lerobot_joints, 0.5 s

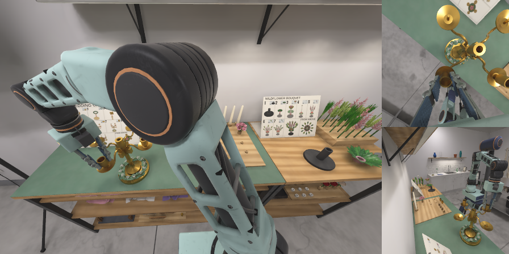R joints -52 26 12 82 -8 72 9, 308 458 268, 5 0 -100, 83 -56 5, 30. Torso joints 391. Base. Camera 5 132 677, 76 -3 -64, -4 -100 0
{"j1.pos": -51.6, "j2.pos": 25.5, "j3.pos": 12.1, "j4.pos": 81.9, "j5.pos": -8.5, "j6.pos": 72.0, "j7.pos": 9.3, "grip.pos": 22, "t1.pos": 390.8, "forward.pos": 0.0, "left.pos": 0.0, "turn_left.pos": 0.0}

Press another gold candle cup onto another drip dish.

{"j1.pos": -51.6, "j2.pos": 26.3, "j3.pos": 12.0, "j4.pos": 82.8, "j5.pos": -8.6, "j6.pos": 70.3, "j7.pos": 9.4, "grip.pos": 13, "t1.pos": 390.7, "forward.pos": 0.0, "left.pos": 0.0, "turn_left.pos": 0.0}
